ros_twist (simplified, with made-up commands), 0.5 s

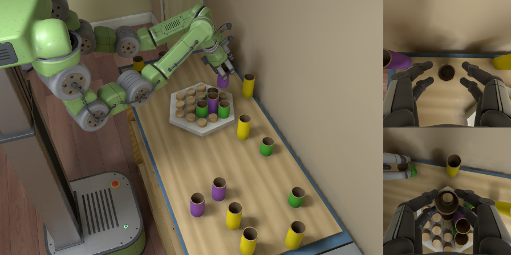R 653 7 174, 41 9 -91, 21 -98 0, 29, tips 18 -23 146, 18 21 146, -18 23 146, -18 -23 146. L 734 189 103, 47 0 -88, 1 -100 0, 56, tips 19 36 147, 18 -36 147, -18 -36 146, -18 36 146. Base. Camera 146 -1099 1165, 22 64 -74, 95 -32 0

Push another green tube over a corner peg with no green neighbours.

right_twist: {linear: {x: 0.002, y: 0.000, z: -0.033}, angular: {x: 0.02, y: -0.04, z: 0.00}}
right_gripper: {position: 0.014}
right_thumb: {thumb_x: 0.000, thumb_y: 0.000, thumb_z: 0.000}
right_index: {index_x: 0.000, index_y: 0.000, index_z: 0.000}
right_middle: {middle_x: 0.000, middle_y: 0.000, middle_z: 0.000}
right_ring: {ring_x: 0.000, ring_y: 0.000, ring_z: 0.000}
left_twist: {linear: {x: 0.001, y: 0.003, z: -0.057}, angular: {x: 0.00, y: 0.00, z: 0.00}}
left_gripper: {position: 0.045}
left_thumb: {thumb_x: 0.000, thumb_y: -0.011, thumb_z: 0.000}
left_index: {index_x: 0.000, index_y: 0.012, index_z: 0.000}
left_middle: {middle_x: 0.000, middle_y: 0.010, middle_z: 0.000}
left_ring: {ring_x: 0.000, ring_y: -0.009, ring_z: 0.000}
cmd_vel: {linear: {x: 0.000, y: 0.000}, angular: {z: 0.000}}
